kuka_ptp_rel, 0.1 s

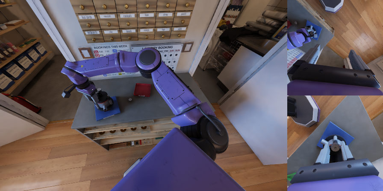R joints 111 11 63 68 90 93 -95, 580 -41 161, 0 0 -100, 89 45 0, 37. L joints 152 -1 14 48 43 -133 60, 540 171 484, 0 0 -100, 0 100 0, 94. Torso joints 779. Base. Head -40 50. Camera 109 -49 630, 49 -41 -77, -64 -77 0

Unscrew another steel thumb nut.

R: PTP_REL {A1 -0.05, A2 0.00, A3 0.09, A4 0.06, A5 -0.11, A6 0.02, A7 12.96}
